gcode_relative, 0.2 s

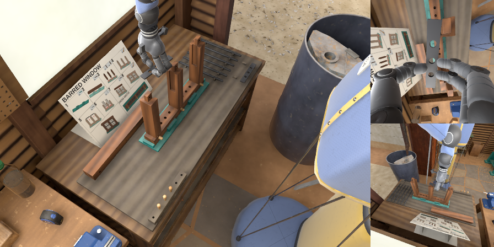R 798 -118 365, 1 -2 -100, -94 34 -1, 18, tips 0 -22 159, 15 19 160, -15 19 160. Base. Camera 345 605 1239, 22 -51 -83, -91 -41 0

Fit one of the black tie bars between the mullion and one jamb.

G91 G1 X-26.0 Y11.2 Z6.2 A0.4 B0.2 C8.0 S3.5
